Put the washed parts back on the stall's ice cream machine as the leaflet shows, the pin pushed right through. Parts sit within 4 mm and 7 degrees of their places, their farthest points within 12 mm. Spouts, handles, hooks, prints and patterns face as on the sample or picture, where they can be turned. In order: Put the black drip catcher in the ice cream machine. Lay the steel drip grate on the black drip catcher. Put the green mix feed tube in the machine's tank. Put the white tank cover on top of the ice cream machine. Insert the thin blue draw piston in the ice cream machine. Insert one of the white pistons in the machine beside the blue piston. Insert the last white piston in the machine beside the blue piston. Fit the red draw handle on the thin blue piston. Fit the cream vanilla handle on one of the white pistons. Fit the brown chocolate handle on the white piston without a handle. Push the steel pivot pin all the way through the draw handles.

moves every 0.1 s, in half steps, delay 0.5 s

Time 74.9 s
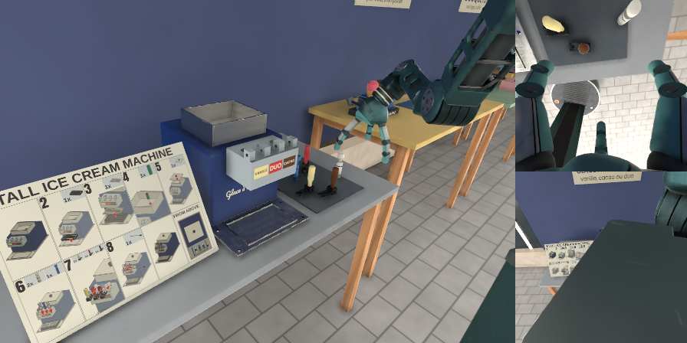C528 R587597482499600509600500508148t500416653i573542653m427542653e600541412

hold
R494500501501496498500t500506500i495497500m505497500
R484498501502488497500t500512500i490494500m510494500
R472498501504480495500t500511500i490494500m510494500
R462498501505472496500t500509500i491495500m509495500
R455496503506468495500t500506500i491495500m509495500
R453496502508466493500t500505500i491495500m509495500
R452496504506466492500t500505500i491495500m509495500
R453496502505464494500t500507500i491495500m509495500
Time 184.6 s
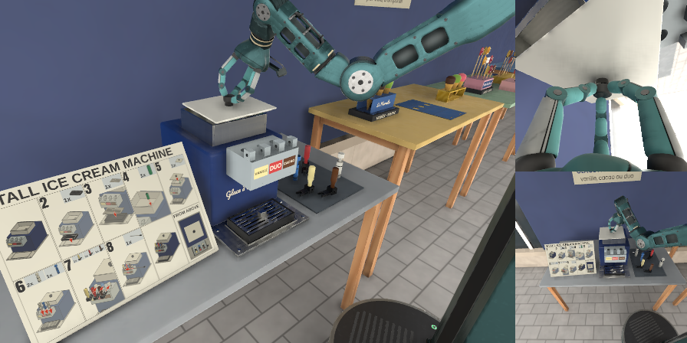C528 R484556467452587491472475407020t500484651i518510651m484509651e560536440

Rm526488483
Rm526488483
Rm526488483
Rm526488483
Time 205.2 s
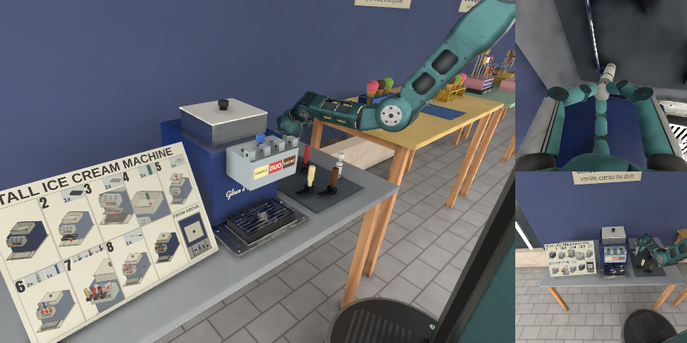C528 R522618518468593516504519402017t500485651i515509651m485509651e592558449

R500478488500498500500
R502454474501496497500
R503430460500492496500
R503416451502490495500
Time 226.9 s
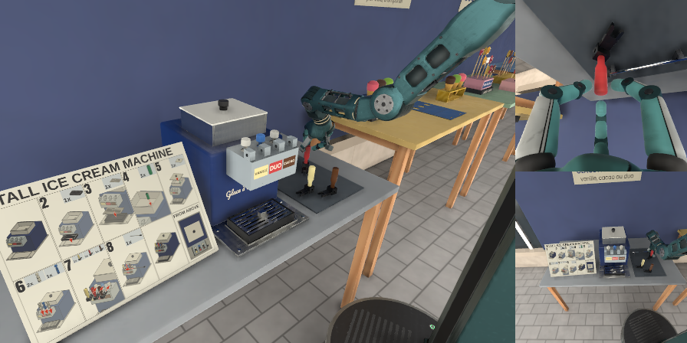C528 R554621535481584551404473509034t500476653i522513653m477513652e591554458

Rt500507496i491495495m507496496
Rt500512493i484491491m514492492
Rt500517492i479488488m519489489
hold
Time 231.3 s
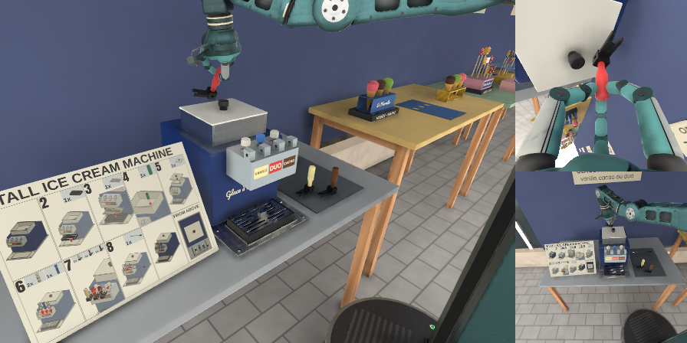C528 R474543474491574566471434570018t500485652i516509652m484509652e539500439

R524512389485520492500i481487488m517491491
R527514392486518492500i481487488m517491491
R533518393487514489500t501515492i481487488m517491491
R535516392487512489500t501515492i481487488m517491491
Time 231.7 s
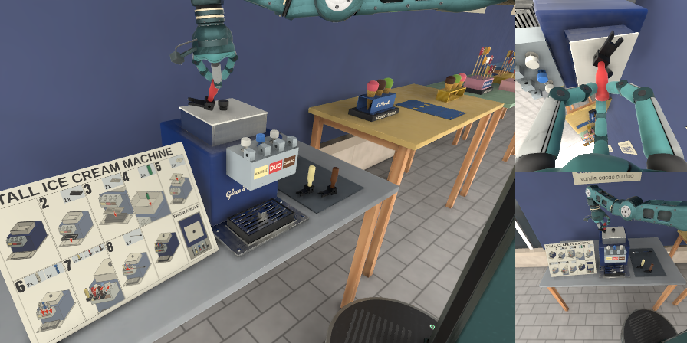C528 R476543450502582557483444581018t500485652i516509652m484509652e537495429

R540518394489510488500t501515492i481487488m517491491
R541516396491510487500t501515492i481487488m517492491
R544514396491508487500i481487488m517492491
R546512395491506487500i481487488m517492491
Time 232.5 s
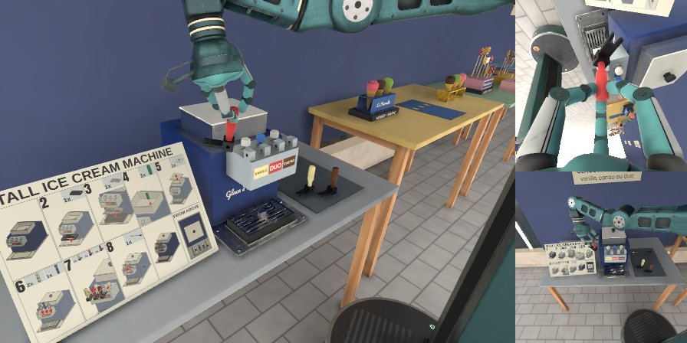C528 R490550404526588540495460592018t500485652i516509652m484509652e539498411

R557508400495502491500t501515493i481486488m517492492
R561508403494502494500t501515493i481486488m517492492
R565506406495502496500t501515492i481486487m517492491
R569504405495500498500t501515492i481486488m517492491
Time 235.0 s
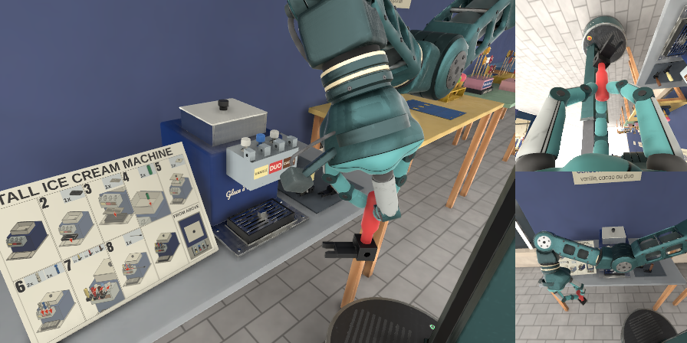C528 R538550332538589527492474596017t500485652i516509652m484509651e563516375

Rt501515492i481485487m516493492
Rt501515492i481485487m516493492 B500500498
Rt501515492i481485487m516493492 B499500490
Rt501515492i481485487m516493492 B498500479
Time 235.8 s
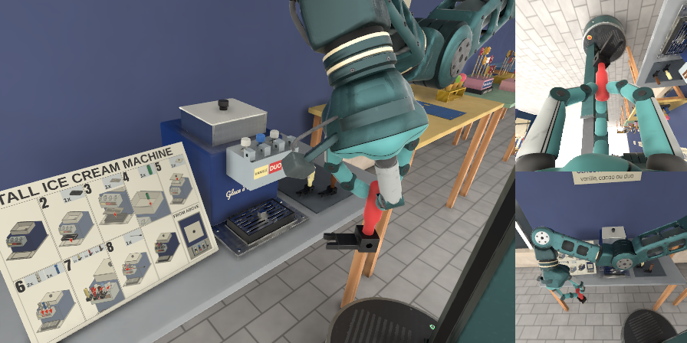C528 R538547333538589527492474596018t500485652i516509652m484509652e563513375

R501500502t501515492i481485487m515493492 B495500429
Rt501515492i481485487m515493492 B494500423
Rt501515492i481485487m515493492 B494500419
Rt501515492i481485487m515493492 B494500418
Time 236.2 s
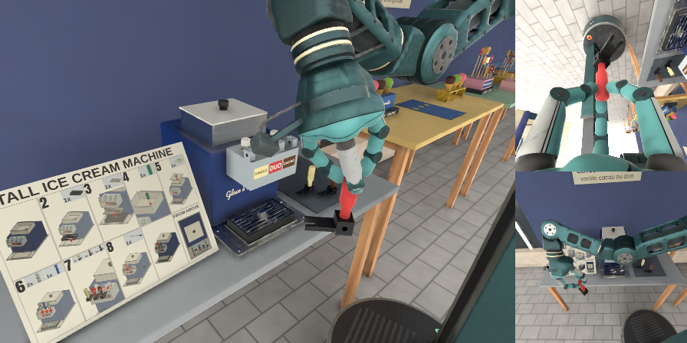C528 R531547343541589523502474597018t500485652i516509652m484509652e560513381

R499498501500502500500t501515492i481485487m515493492 B494500417
Rt501515492i481485487m515493492 B494500419
Rt501515492i481485486m515493492 B494500422
R503500499t501515492i481485486m515493492 B494500428
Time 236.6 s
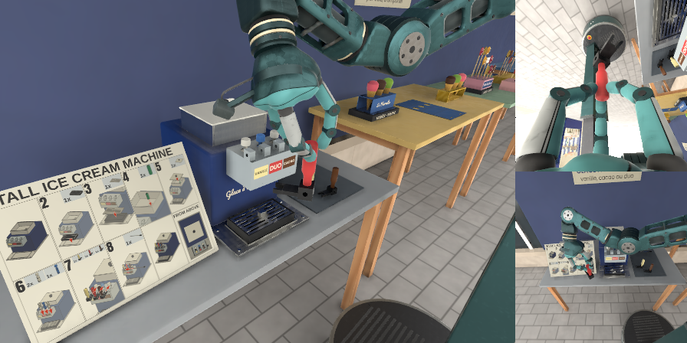C528 R520547366544589514522474594018t500485652i516509652m484509652e557513396

Rt501515492i482485487m515493492 B495500435
Rt501515492i482485488m515493492 B496500444
R499500497t501515492i482485488m515493492 B497500453
R499500497500498500500t501515493i482485488m515493493 B497500465
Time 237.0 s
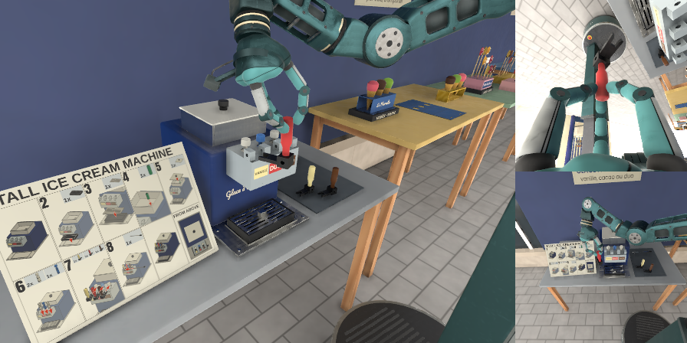C528 R514547394546589502544474586018t500485652i516509652m484509651e557513415

Rt501515493i482485488m515493493 B498500477
Rt501515492i482485487m515493492 B499500490
Rt501515492i481485487m515493492
R501500498t501515492i481485488m515493493
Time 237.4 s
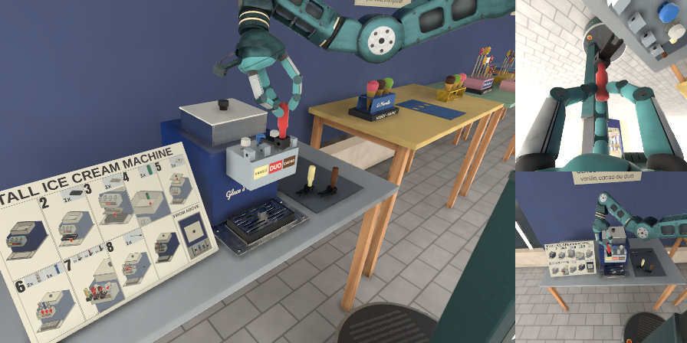C528 R514547415546589494559474576017t500485652i515509652m484509651e560513429

Rt501515492i482485488m515493493
Rt501515492i482485488m515493493
R500498500t501515492i481484487m515493493
Rt501515492i481484487m515493492
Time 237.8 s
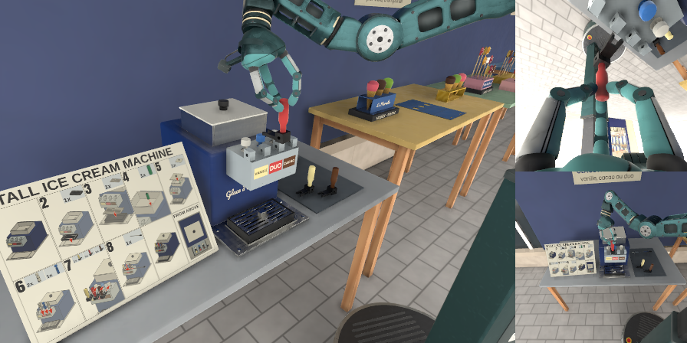C528 R515547422546589492563474573018t500485652i515509652m484509652e562513434

Rt501515492i481484487m515493492
Rt501515492i481485487m515494492
Rt501515492i482485487m515494492
Rt501515492i482485487m515494493
R502500507500502500500t501515492i481484487m515494493
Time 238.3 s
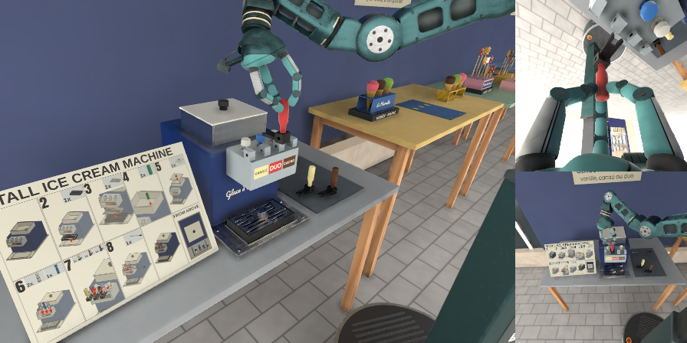C528 R515547421546589492563474574018t500485652i516509652m484509652e562513434

R504504522500506500500t501515492i482485488m515494493
R506510537498508499500t501515492i482485488m515494493
R507516546498510499500t501515492i482485488m515494493
R506520543498510499500t501515492i482485487m515494493
R502524530t501515492i482484487m515494493
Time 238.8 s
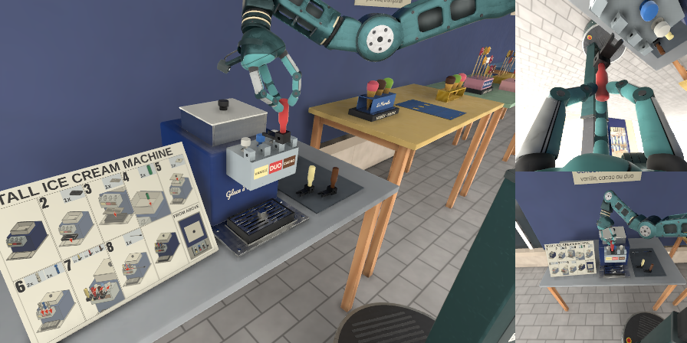C528 R515547421546589492563474574017t500485652i516509652m484509651e562513434

R498522514t501515492i482484487m515494493
Rt501515492i482485488m514494493
R498502499t501515492i482485488m514494493
Rt501515492i482484487m514494493
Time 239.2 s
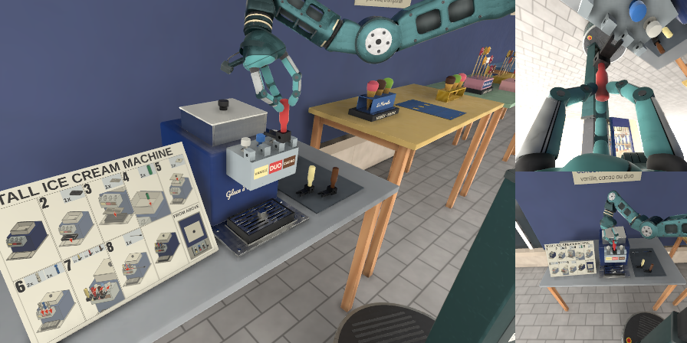C528 R516549428546588489566475570017t500485652i516509652m484509652e563515438

Rt501515492i482484487m514494493
R500500500t501515492i482484487m514494493
R500504500501502504500t501515492i482484488m514494493
R501508498502502507500t501515492i482484488m514494493
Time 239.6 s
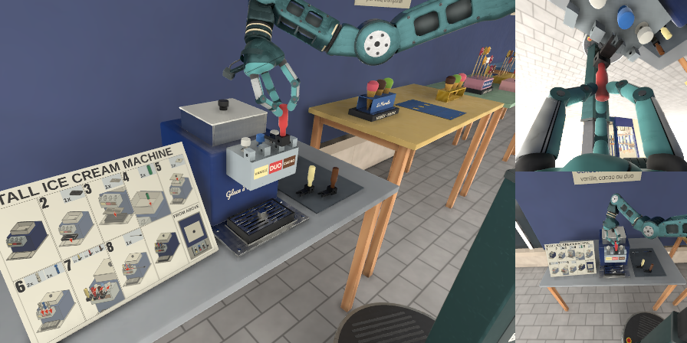C528 R516553432546588487568475569017t500485652i515509652m484509652e564516440

R502516501502502507500t501515492i482484487m514494493
R500520500501502504500t501515492i482484487m514494493
R499528504t501515492i482484487m514494493
R496528507t501515492i482484487m514494493
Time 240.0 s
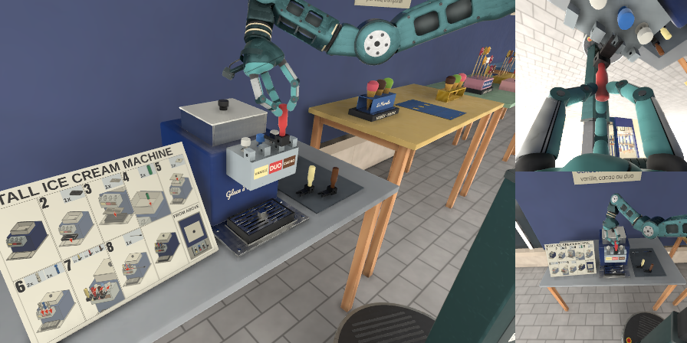C528 R516553432545588487568475569018t500485652i515509652m484509652e564516440

R492520512t501515492i482484487m514494493
R487508515t501515492i482484487m514494493
R484502518t501515492i482484487m514494493
R484500518t501515492i482484487m514494493
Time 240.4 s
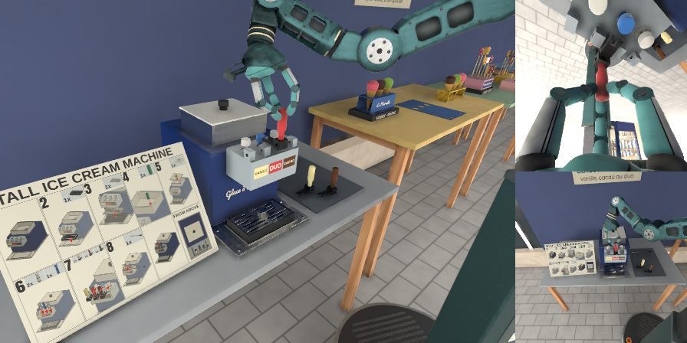C528 R516556432541590488570477568018t500485652i516509652m484509652e566520440

R487502517t501515492i482484487m514495493
R488502511t501515492i482484487m514495493
Rt501515492i482484487m514495493
R499498502t501515492i482484487m514495493
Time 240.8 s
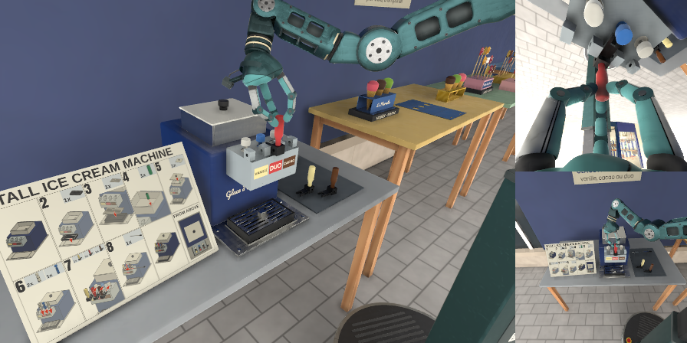C528 R514561434541590487570477567018t500485652i516509652m484509652e566519441

Rt501515492i482484487m514495493
Rt501515492i482484487m514495493
R500500500t501509495i489490493m509497496
R498500501t500502499i498498499m502499499
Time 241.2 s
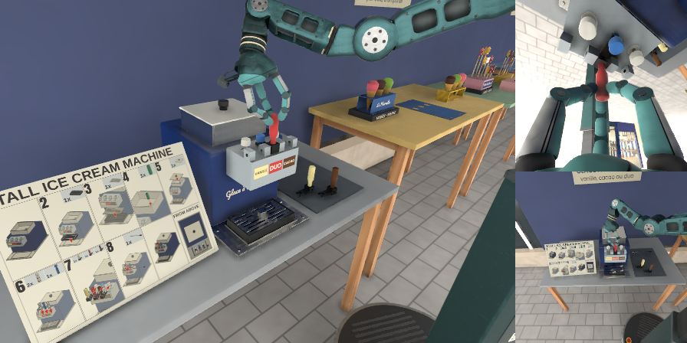C528 R511561437541590487570477567018t500485652i516509652m484509652e564514443

Rt500499500i501500500m499500500
R497500503t500499500i501501500m499501500
R499498502t500498500i501501500m498501500
R499492502t500498500i502501500m498501500
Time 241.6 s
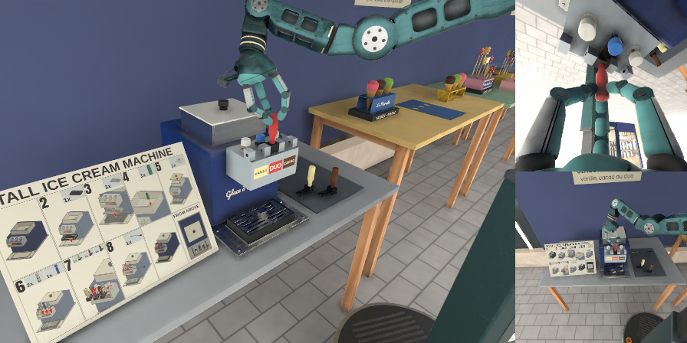C528 R511561437541590487570477567018t500485652i516509652m484509651e564514443

R502480501t500491500i506503500m494504500
R500460500t500487500i509505500m490506501
R502448501m492505501
R508450502m496502500
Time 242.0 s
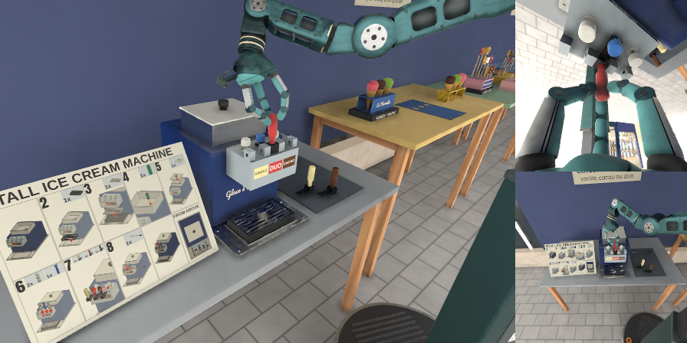C528 R510561438541590487570477567022t500483652i518510653m482510652e563513443

R512464503
hold
R504496501
hold
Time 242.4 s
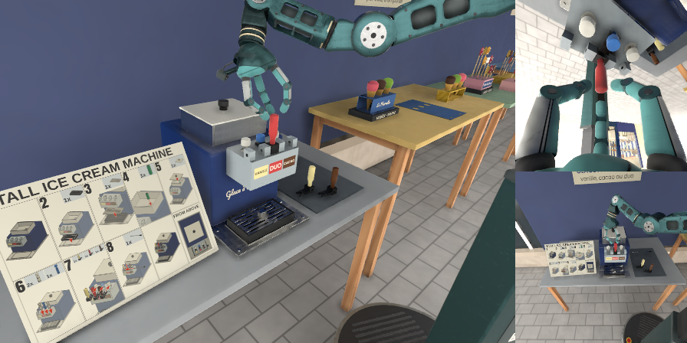C528 R510556438541590487570477567039t500472653i524514653m475514652e563512444

hold
B499500497
B496500485
B492500466
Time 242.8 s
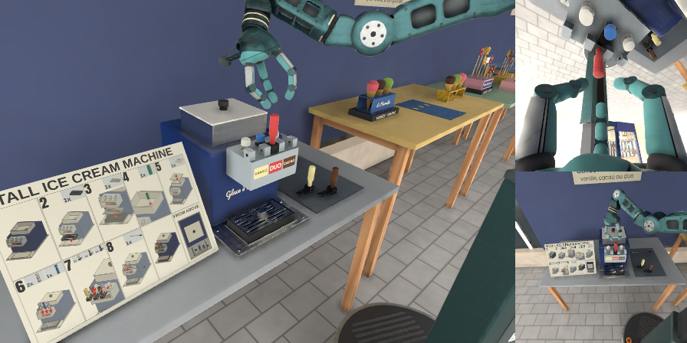C528 R512549438541590487570477567045t500469653i527516653m473515652e563512444

R502498501 B489501448
B486501439
R504498503 B486501441
B488501452
B493500468
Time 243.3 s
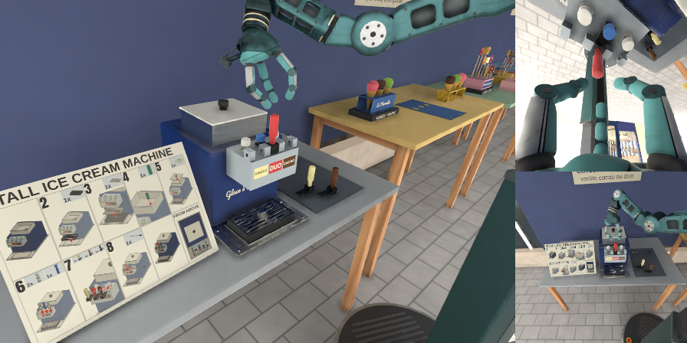C528 R512550439541590487571477567045t500469653i527516653m473515652e563512444

R496502498
R496502498
hold
hold
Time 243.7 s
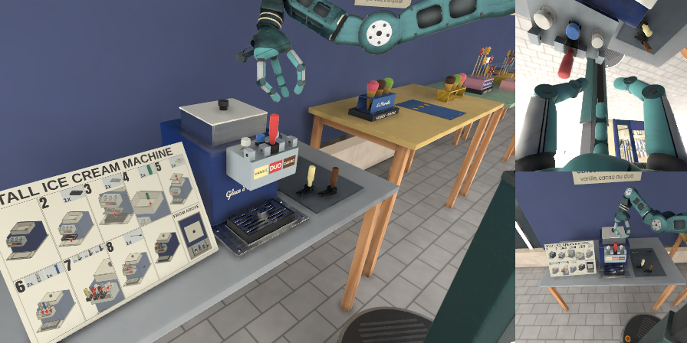C528 R520549455538590480581477554045t500469653i527516653m473515652e571511452

hold
hold
hold
hold
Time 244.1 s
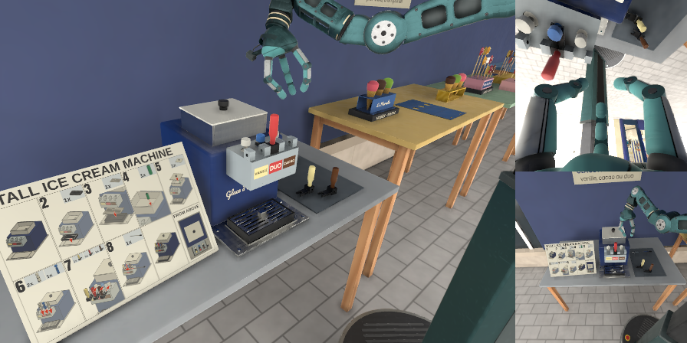C528 R524549460537590478584477550045t500469653i527516653m473515652e574512454

hold
R500506500e500506500
R500520500e500520500
R502532500e500532500
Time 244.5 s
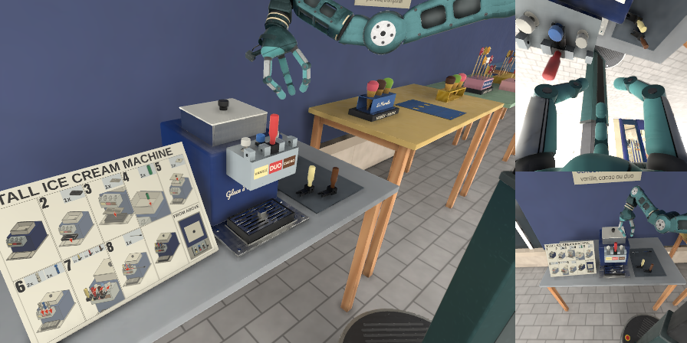C528 R523549460537590478584477550045t500469653i527516653m473515652e574512454

R500532500e500534500
R500520500e500522500
hold
hold
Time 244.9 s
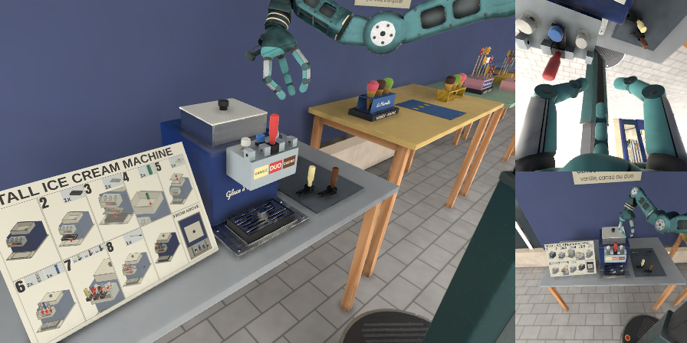C528 R523550460537590478584477550045t500469653i527516653m473515652e574512454

hold
hold
R500502502
R504510506502494504500
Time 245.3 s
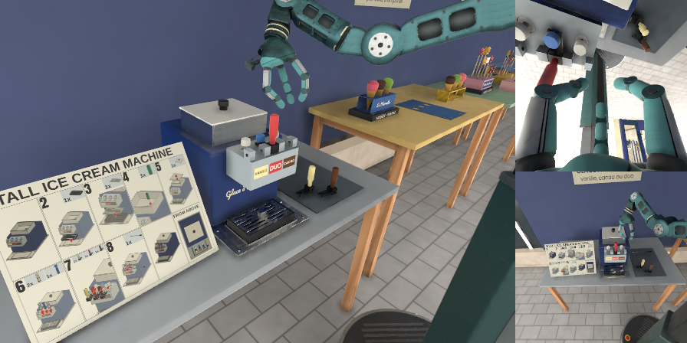C528 R523556460537590478584477550045t500469653i527516653m473515652e574518454

R509522513504486508500
R515536517505478512500
R519544521507474516500
R521550523509470519500
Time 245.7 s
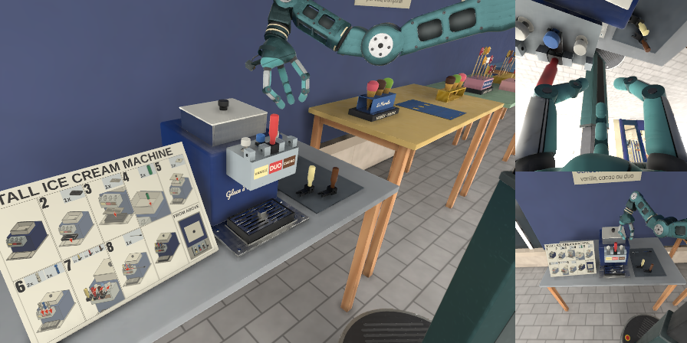C528 R524556460537590478584477550045t500469653i527516653m473515652e574518454

R523552525509468519500
R522552527509468519500
R522550527509470521500
R523550525509470521500
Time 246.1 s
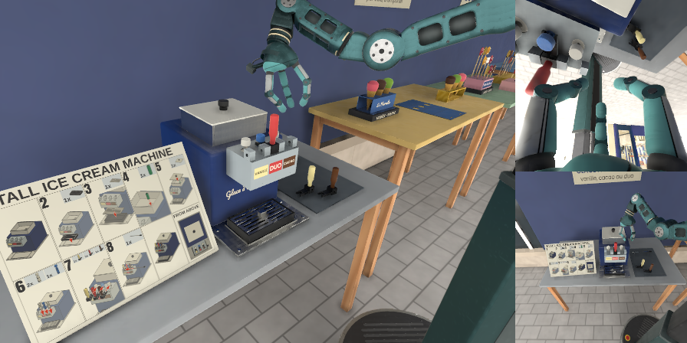C528 R525560462534593484580480556045t500469653i527516653m473515652e576522454

R525550525509470519500
R525552523511470519500
R525550523511470519500
R527550526511470519500
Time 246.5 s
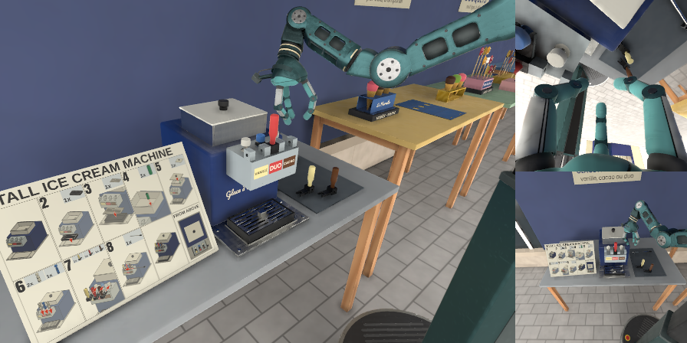C528 R529571468524597496568486572045t500469653i527516653m473515652e583532453

R527548526509470519500
R527548526511470521500
R527548524511470521500
R527548524511470521500
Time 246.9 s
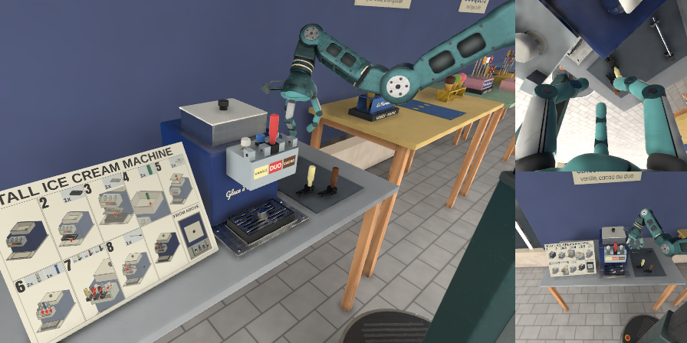C528 R533581473509599506553490584045t500469653i527516653m473515652e592541452

R527548524511470521500
R529548524513470521500
R529548524513470519500
R529546524513472519500
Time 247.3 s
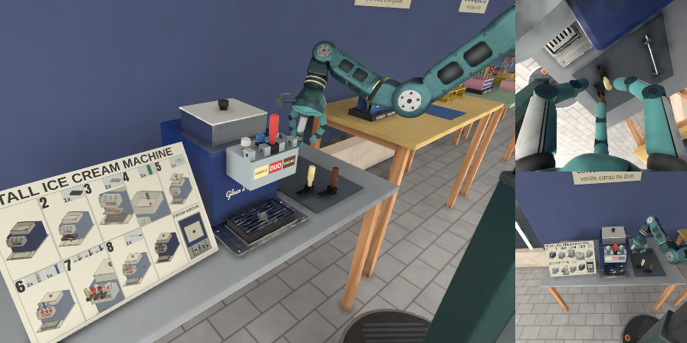C528 R538591479493599514535490593045t500469653i527516653m473515652e601549451

R529546522513472521500
R527544520513472521500
R525540517511474519500
R519530513509482513500
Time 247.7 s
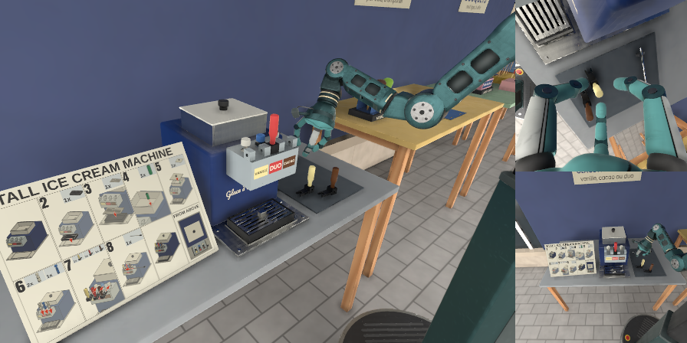C528 R543601484474595518516486598045t500469653i527516653m473515652e611555449

R514520509508488508500
R506510504504494504500
hold
hold
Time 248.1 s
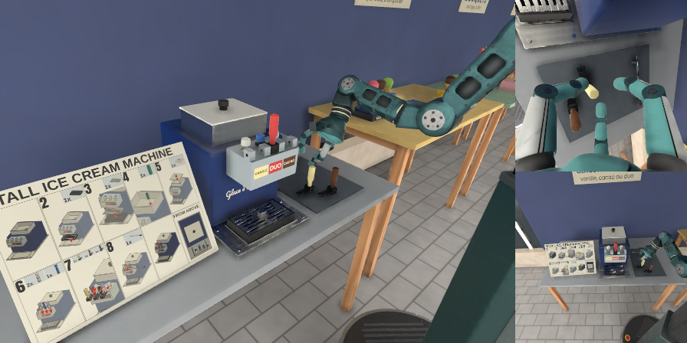C528 R549611488457588520499478598045t500469653i527516653m473515652e619559447

hold
R500512500t500503500i497498500m502499500
R500526500t500505500i495497500m504498500
R502532500t500505500
